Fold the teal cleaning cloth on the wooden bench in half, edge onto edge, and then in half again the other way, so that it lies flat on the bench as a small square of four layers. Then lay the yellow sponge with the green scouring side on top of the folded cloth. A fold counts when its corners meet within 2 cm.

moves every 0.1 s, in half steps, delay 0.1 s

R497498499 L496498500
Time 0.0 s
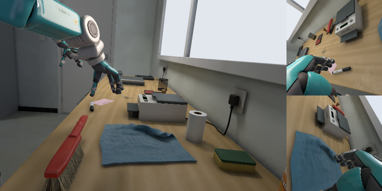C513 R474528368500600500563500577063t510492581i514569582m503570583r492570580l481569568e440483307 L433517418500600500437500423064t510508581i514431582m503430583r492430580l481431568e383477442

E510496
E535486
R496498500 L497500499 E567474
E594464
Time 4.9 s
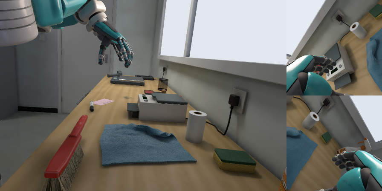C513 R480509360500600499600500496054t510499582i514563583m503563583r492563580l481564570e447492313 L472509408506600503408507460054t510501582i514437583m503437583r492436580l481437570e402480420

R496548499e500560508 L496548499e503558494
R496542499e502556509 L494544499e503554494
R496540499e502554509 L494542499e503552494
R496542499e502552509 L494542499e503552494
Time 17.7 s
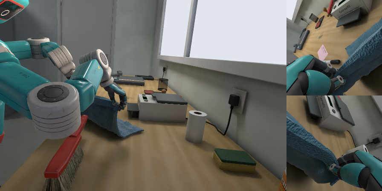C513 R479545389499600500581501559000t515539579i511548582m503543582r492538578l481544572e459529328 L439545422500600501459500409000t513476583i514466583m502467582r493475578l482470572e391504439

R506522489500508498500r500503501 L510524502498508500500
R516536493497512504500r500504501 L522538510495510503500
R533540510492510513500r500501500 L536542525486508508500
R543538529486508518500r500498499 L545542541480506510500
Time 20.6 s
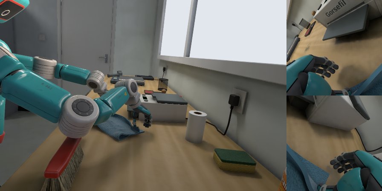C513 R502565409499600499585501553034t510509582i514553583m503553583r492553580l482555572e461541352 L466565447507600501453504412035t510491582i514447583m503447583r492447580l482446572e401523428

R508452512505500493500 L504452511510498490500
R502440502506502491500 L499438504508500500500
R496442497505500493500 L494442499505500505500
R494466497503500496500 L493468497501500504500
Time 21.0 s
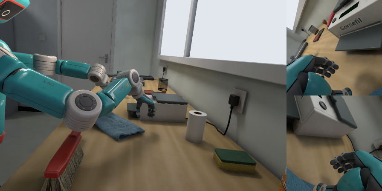C513 R504555411505600503585494553034t510509582i514553583m503553583r492553580l482555572e462538355 L469555450511599508454512412035t510491582i514447583m503447583r492447580l482446572e401520428

hold
hold
L492498499
R496498499
hold
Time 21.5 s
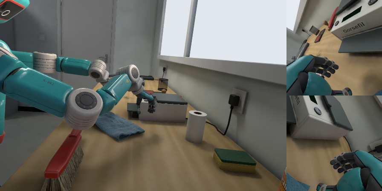C513 R504553411505600504585493553034t510509582i514553583m503553583r492553580l482555572e463537355 L469553450510599508454512412035t510491582i514447583m503447583r492447580l482446572e402517427

hold
hold
L490498498
hold
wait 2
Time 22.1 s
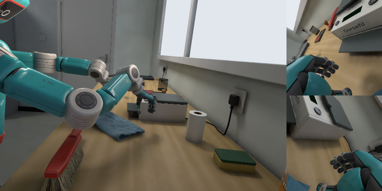C513 R504552411505600504585493553034t510509582i514553583m503553583r492553580l482555572e463537355 L468553450510599508454512412035t510491582i514447583m503447583r492447580l482446572e401517428

R503514496500500498500 L490514500502500500500
R507530495503500494500 L486530501504500503500
R511544494503500493500 L483544505504500503500
R513550494503500493500 L483552505504500503500
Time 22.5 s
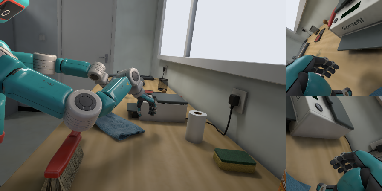C513 R505556411507600505585492553034t510509582i514553583m503553583r492553580l482555572e462538354 L467556450509599509454512412035t510491582i514447583m503447583r492447580l482446572e401519428

R511544496503500494500 L483544505504500503500
R505530495503500496500 L486528501504500503500
R501514496 L488512500
L492504499
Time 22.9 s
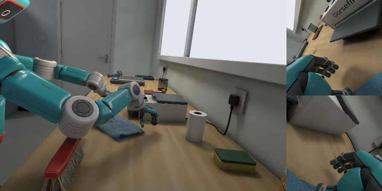C513 R508565410511599507584487553034t510509582i514553583m503553583r492553580l482555572e460541353 L465565451507599512453514413035t510491582i514447583m503447583r492447580l482446572e400524429

R496498499500500498500
hold
hold
hold
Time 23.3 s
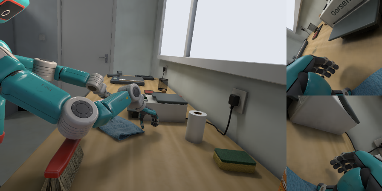C513 R509566410512599507584486553034t510509582i514553583m503553583r492553580l482555572e460542353 L465566451506599512453514413035t510491582i514447583m503447583r492447580l482446572e400525428

R496506501 L492504499
R493512503 L492510499
R494514501 L494512499
R494512501 L494512499500498498500
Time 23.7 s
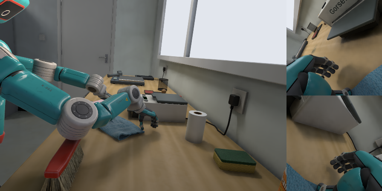C513 R508568410512599507584486553034t510509582i514553583m503553583r492553580l482555572e460542353 L465568451506599512453514413035t510491582i514447583m503447583r492447580l482446572e400525428

hold
L492502499500500500500
Lt500500501
L494502499
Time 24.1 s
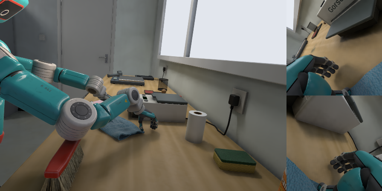C513 R508569410512599507584486552033t509510582i514553583m503553583r492553580l482555572e459543353 L465569451507599512454514412034t510491581i514447583m503447583r492447580l482446572e401526427

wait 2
R498500498t501498501 L492502500
L491502502
R498500498 L491502502
R501502496 L490502500
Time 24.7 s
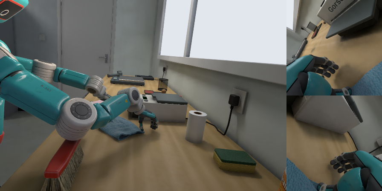C513 R508569410511599507584486553034t510510582i514553583m503553583r492553580l482555572e459543353 L465568451507599512454514412034t511491582i514447583m503447583r492447580l482446572e401526427

Lt497501500
hold
L494502501t496502500
Rt498499500 Lt495502500
Rt497499500
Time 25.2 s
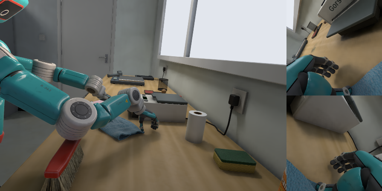C513 R509569410511599507584486553034t512509583i514553583m503553583r492553580l482555572e460543353 L464568452507599512454514412033t512490582i514447583m503447583r492447580l482446572e400526428

Lt495502500
R499502496 L491502502t495503500
R501500494t496499499 L489502502
R501500494 L489502502t495503500
R501500496t495499499 L489502502t495503500
R499500496
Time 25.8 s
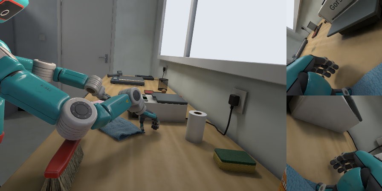C513 R509569409511599507584487552035t511508582i514553583m503553583r492553580l482555572e460542353 L464568452507599512454514412034t511491582i514447583m503447583r492447580l482446572e399526430

Rt495500500 L492502500t494502499
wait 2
Rt495500500
hold
R498498498t495501500 L494498499
